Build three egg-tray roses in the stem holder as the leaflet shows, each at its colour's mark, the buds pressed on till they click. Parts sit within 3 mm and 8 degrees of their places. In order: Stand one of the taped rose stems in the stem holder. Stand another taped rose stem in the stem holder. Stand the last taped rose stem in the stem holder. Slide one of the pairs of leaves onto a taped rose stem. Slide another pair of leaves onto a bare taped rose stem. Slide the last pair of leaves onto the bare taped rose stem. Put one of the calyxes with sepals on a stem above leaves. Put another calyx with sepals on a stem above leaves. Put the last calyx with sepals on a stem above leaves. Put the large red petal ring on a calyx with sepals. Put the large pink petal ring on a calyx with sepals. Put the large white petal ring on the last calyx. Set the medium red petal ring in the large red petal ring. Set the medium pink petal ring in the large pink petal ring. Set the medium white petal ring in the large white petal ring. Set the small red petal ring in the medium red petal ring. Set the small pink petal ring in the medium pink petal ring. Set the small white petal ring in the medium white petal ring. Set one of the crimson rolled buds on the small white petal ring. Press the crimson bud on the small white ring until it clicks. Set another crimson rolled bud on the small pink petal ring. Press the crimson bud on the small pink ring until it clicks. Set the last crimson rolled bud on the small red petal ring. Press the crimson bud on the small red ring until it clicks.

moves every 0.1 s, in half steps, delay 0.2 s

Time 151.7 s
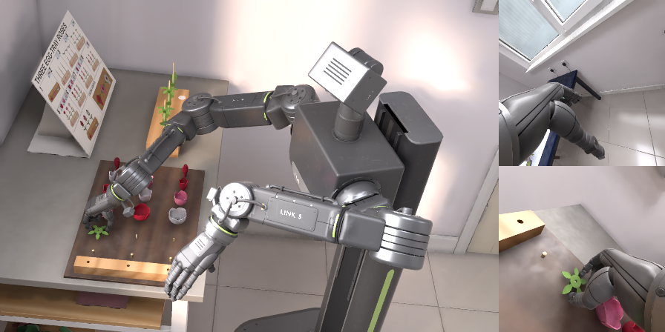C540 R431845578500600500400500497021t513516604i513563605m505536562r492534555l482533550e495790643 L496763470500600500580500560081t513510603i518411604m503410605r489410602l476412586e585710456

hold
hold
R500498502
R501498504
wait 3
Rt500502500i500497500
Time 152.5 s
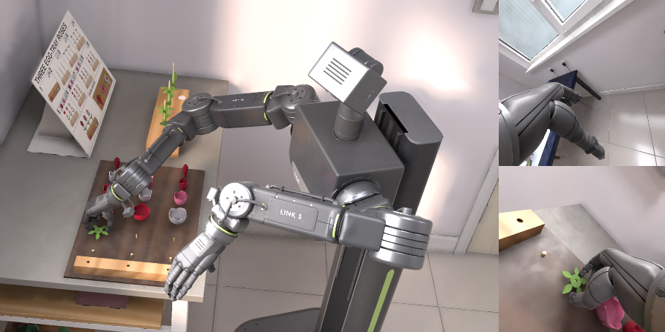C540 R431845578500600500400500498021t513516604i513563605m505536562r492534555l482533550e495790643 L496763470500600500580500560081t513510603i518411604m503410605r489410602l476412586e585710456

Rt500504500i500495500
Rt500504500
Rt500504500i500495500
Rt500504500i500495500
Rt500504500i500495500
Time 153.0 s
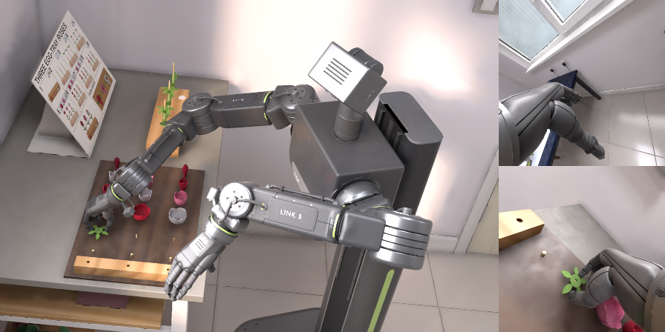C540 R431845578500600500400500498016t513519604i513559605m505536562r492534555l482533550e495790643 L496763470500600500580500560081t513510603i518411604m503410605r489410602l476412586e585710456

Rt500503499
Rt500504499i501496499m500500498r500500498l501500498
R502496501t500506499i501495499m500500497
R502482501t500507499i501494498r500500497e494486501
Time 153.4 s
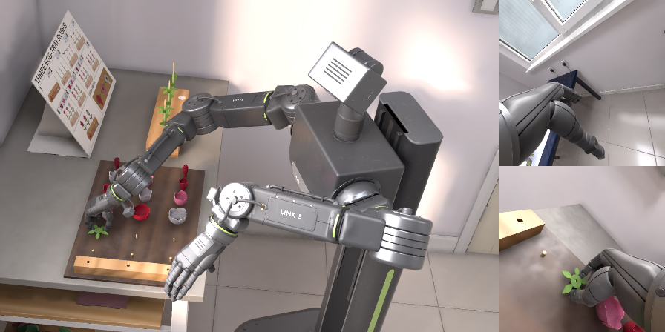C540 R431845578500600500400500497012t513521605i513556606m505536562r492534555l482533550e495790643 L496763470500600500580500560081t513510603i518411604m503410605r489410602l476412586e586710456

R501464504t500506499m500500497l500501498
R503446512500502500500i500496499
R507436527498506500500t500506499i500496499m500500498r500501498
R515430558498510500500t500504499i500497499
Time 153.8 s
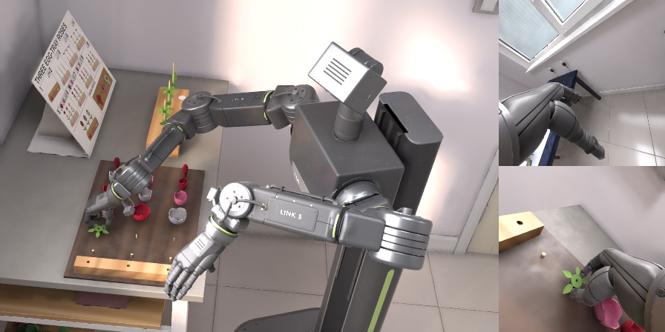C540 R431843578500600500400500498009t513523604i514553605m506536559r492534552l482533547e494789643 L496763470500600500580500560081t513510603i518411604m503410605r489410602l476412586e586710456

R523430591498514500500
R529432616498516500500t500505499i500495499m500500499l500500499
R532434626498516500500t500506499m500501498r500500499
R533434630498516500500t501507498i501493498r500501498l500501498
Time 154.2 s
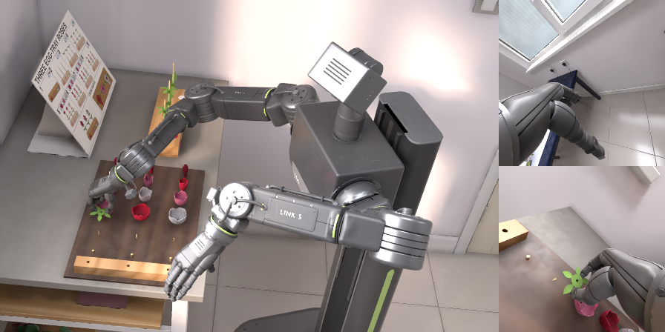C540 R433832586499600499400499502008t513524604i513553605m506536557r492535551l482534546e496784651 L496763470500600500580500560081t513510603i518411604m503410605r489410602l476412586e585710456

R533434630498518499500t500508498i501493498m500500498e562444592
R533434630498518499500t501509498i502492498m500500498r500501498e567440586
R533434630498518499500i501493498l500501499
R533434630500518500500i501492498m500501498
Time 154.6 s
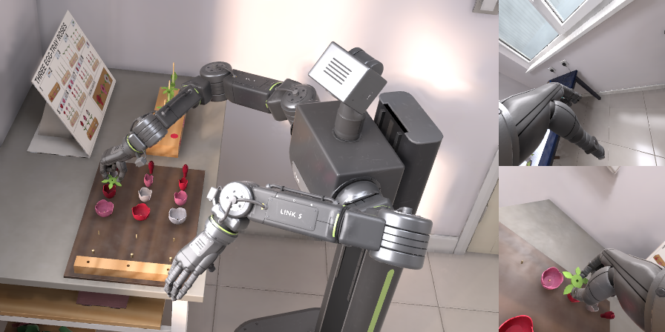C540 R438822606498600498401498512006t513525604i513551604m506537555r492535549l482535544e506777668 L496763470500600500580500560081t513510603i518411604m503410605r489410602l476412586e585710456

R533432630498518500500t501508498r500500499l500500499
R533434630498516500500
R533434630498516499500t500509497i501491497
R533436630498518499500
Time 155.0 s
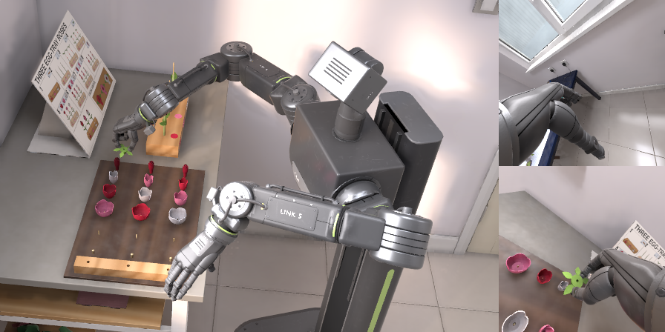C540 R443811627498600497402498522006t513526604i513551605m506538553r492536548l482535543e519767680 L496763470500600500580500560081t513510603i518411604m503410605r489410602l476412586e585710456

R533438632498518500500t500508498i501492498
R534446634498518500500t500504499i501495499
R534454636498518500500t500503500i501497500m500499502r500500501l501500501
R535464638498518500500t500504499i501496499r500500502l501499502
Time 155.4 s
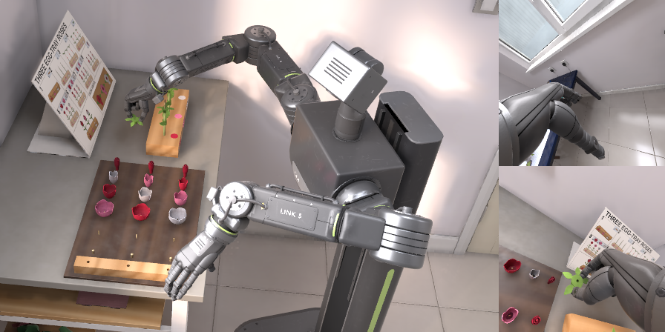C540 R448801649497600495405499531005t513526604i513551605m506538553r492536547l481535543e534757688 L496763470500600500580500560081t513510603i518411604m503410605r489410602l476412586e585710456

R535476640498518500500t501506499i501494498e575472512
R536486642500518500500t501507498i501493497
R536492643500518500500t501508498i501492498r499500499l500501499
R536496643500518500500t501509497i501492497m500501499
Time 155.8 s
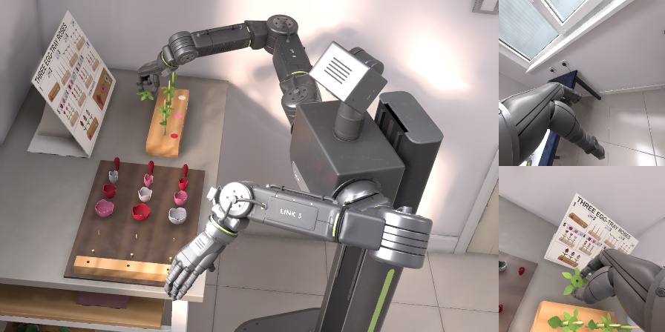C540 R454794671496600494409499540006t513526604i514551605m506537554r492536549l482534544e548750691 L496763470500600500580500560081t513510603i518411604m503410605r489410602l476412586e585710456

R536496643498518500500t500509497r500501498
R536498643499518502500t500510497i501491497l500500499
R536498642499518502500m500500499
R538498641500518502500
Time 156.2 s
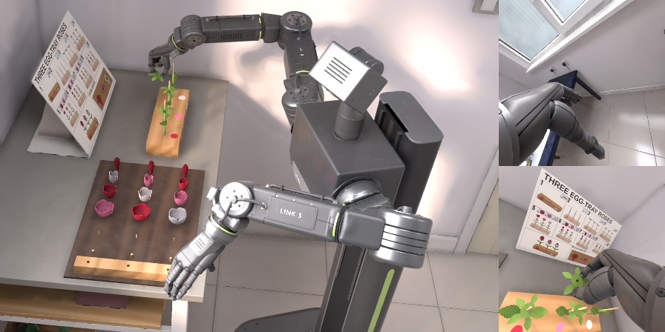C540 R460794695496600493413500549005t513526604i514550605m506538554r491536548l482535544e558747692 L496763470500600500580500560081t513510603i518411604m503410605r489410602l476412586e585710456

R537498637500516500500
R532498620500514500500
R526498596500512500500
R517498560
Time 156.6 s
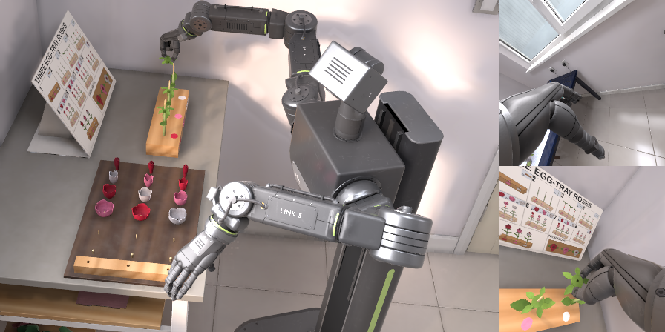C540 R465794718494600492418500558005t513527604i513551605m506538553r492536547l482535543e561747692 L496763470500600500580500560081t513510603i518411604m503410605r489410602l476412586e585710456

hold
R504498507
Rt500506499i501494498
Rt500503499i500496499m500500501r500499501l500500501
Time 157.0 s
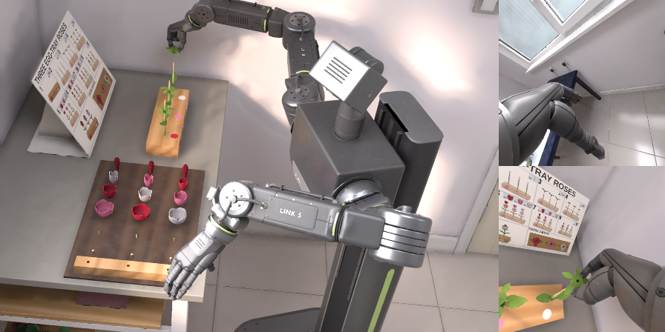C540 R469794731494600492421500562005t513527604i513551605m506538553r492536547l482535543e560748692 L496763471500600500580500560081t513510603i518411604m503410605r489410602l476412586e585710456

Rm500499502r500499502l500499502
Rt500504499m500499503
Rr500499502
hold
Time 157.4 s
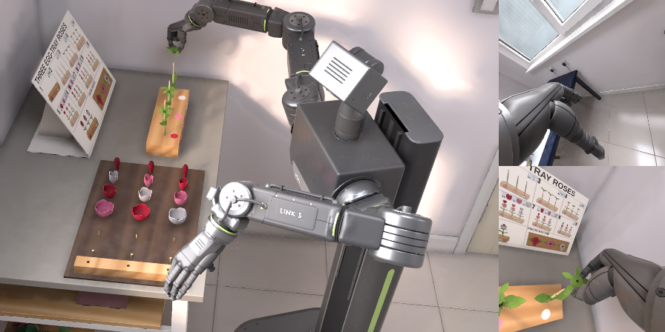C540 R469794731494600493421500562006t513526604i513551605m506537554r492536548l482535544e560748692 L496763470500600500580500560081t513510603i518411604m503410605r489410602l476412586e585710456

hold
hold
hold
R503496497
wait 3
R501510498496500499500
R501520498493498496500
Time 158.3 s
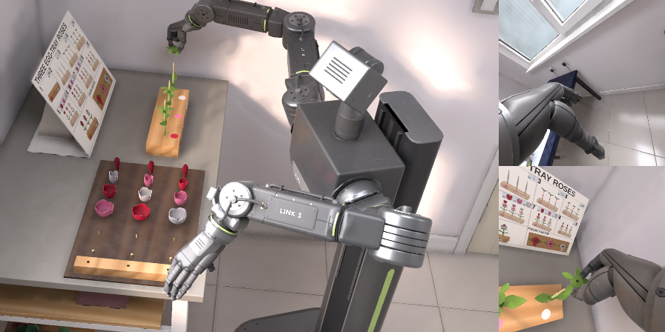C540 R469794731494600493421500562006t512526604i513551605m506537556r492535550l482534545e560748692 L496763470500600500580500560081t513510603i518411604m503410605r489410602l476412586e585710456

R501530498492498494500
R502532500492498494500
R501530498495498495500
R502524500
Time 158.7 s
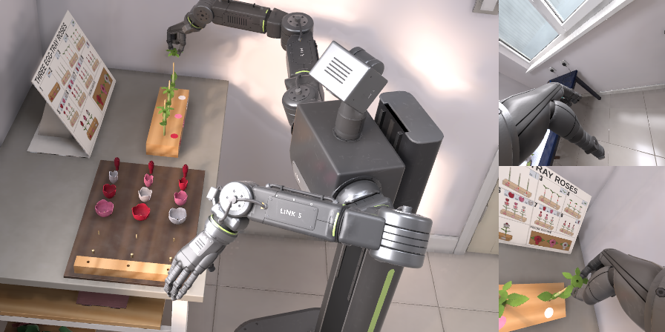C540 R469797731496599489421503561006t512526604i513551605m506537556r492535550l482534545e558749692 L496763470500600500580500560081t513510603i518411604m503410605r489410602l476412586e585710456

R501518498
R502514500
R504512499
R504510499
